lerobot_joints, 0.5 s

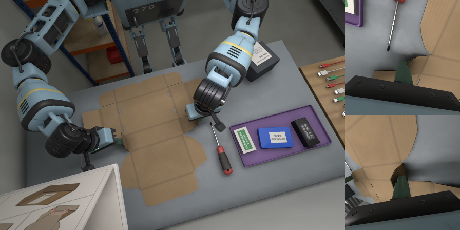R joints 122 44 -90 66 -66 82 -160, 628 -291 52, 0 42 -91, 0 -91 -42, 0. L joints 124 4 -94 54 96 -86 51, 626 16 31, 0 -5 -100, 1 -100 5, 0. Torso joints 350. Base. Camera 807 -120 703, -32 6 -95, 30 95 -4
{"right_j1.pos": 121.9, "right_j2.pos": 44.5, "right_j3.pos": -89.8, "right_j4.pos": 66.2, "right_j5.pos": -66.4, "right_j6.pos": 82.0, "right_j7.pos": -159.6, "right_grip.pos": 0, "left_j1.pos": 123.7, "left_j2.pos": 3.8, "left_j3.pos": -94.1, "left_j4.pos": 54.4, "left_j5.pos": 96.2, "left_j6.pos": -86.3, "left_j7.pos": 50.6, "left_grip.pos": 0, "t1.pos": 350.5, "forward.pos": 0.0, "left.pos": 0.0, "turn_left.pos": 0.0}

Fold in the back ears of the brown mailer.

{"right_j1.pos": 119.2, "right_j2.pos": 41.0, "right_j3.pos": -90.9, "right_j4.pos": 69.6, "right_j5.pos": -68.0, "right_j6.pos": 76.1, "right_j7.pos": -154.6, "right_grip.pos": 0, "left_j1.pos": 124.0, "left_j2.pos": 3.6, "left_j3.pos": -94.2, "left_j4.pos": 54.2, "left_j5.pos": 96.2, "left_j6.pos": -86.5, "left_j7.pos": 50.6, "left_grip.pos": 0, "t1.pos": 349.5, "forward.pos": -0.1, "left.pos": 0.1, "turn_left.pos": 0.0}
